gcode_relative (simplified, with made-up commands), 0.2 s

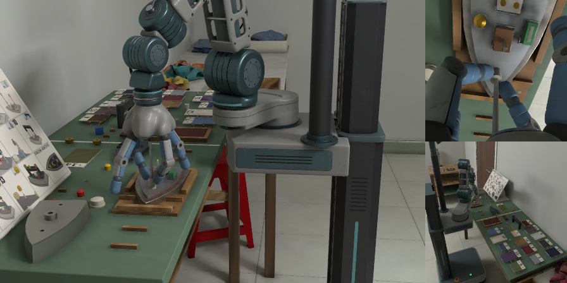R 299 382 60, 0 1 -100, -82 57 0, 16, tips 0 -18 156, 97 0 156, 0 17 156, -98 0 155. Base. Camera -12 1470 493, 15 -94 -31, -99 -15 -2

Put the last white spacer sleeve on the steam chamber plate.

G91 G1 X-0.3 Y-0.2 Z8.8 A0.0 B0.0 C0.0 S18.3
M100 (thumb) 0.0 -1.2 0.9
M100 (index) 13.3 0.0 -7.6
M100 (middle) 0.0 1.4 0.7
M100 (ring) -12.6 0.0 -6.5
